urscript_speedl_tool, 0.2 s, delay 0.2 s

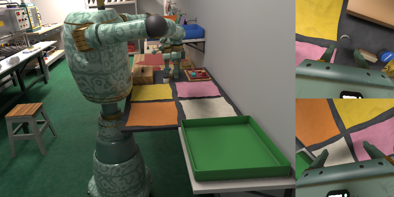R 131 413 1213, 0 100 0, 18 0 98, 110. L 96 494 1517, 0 100 0, -1 0 100, 61. Base. Camera 583, -3 42 91, 100 7 0

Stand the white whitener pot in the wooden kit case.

speedl(in_tool([0.000, 0.000, 0.000, 0.00, 0.00, 0.00]), a=5) # right
rq_move(0) # right
speedl(in_tool([0.004, -0.001, 0.010, 0.00, 0.00, 0.00]), a=5) # left
rq_move(114) # left
set_base([0.000, 0.000, 0.00])
